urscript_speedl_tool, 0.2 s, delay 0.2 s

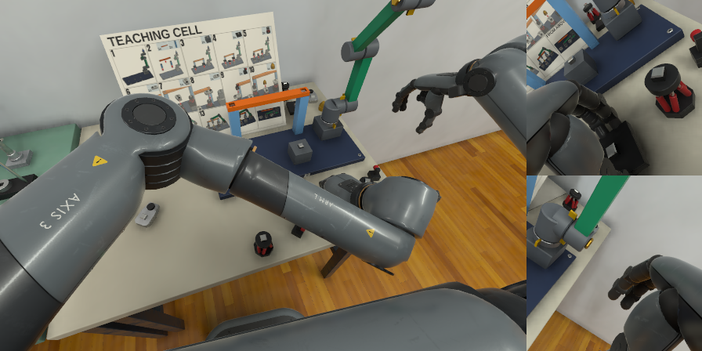R 359 391 458, -1 100 0, -28 0 96, 64, tips 17 6 124, 27 87 125, 6 87 125, -13 40 66. L 174 499 268, 0 100 -1, 40 0 -92, 47, tips 15 -13 123, 26 -77 124, 6 -78 124, -13 -41 58. Base. Head -11 54. Camera 522, 0 81 58, 100 0 0

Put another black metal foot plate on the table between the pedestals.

speedl(in_tool([0.000, 0.000, 0.000, 0.00, 0.00, 0.00]), a=5) # right
rq_move(85) # right
set_thumb([0.000, 0.000, 0.000]) # right
set_index([0.000, 0.000, 0.000]) # right
set_middle([0.000, 0.000, 0.000]) # right
set_ring([0.000, 0.000, 0.000]) # right
speedl(in_tool([-0.134, -0.213, -0.060, 0.03, -0.03, 0.14]), a=5) # left
rq_move(168) # left
set_thumb([0.000, 0.000, 0.000]) # left
set_index([0.000, 0.000, 0.000]) # left
set_middle([0.000, 0.000, 0.000]) # left
set_ring([0.000, 0.000, 0.000]) # left
set_base([0.000, 0.000, 0.00])
set_head([0.00, 0.00])
